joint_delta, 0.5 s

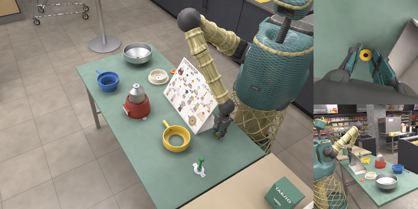R joints 131 16 38 132 -78 -38 -69, 503 -40 34, 0 1 -100, -34 -94 -1, 30. Torso joints 541. Base. Camera 1439 263 1192, -54 -45 -71, -65 76 0

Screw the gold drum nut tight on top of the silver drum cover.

R578568569502637399399491 T501 B500500500
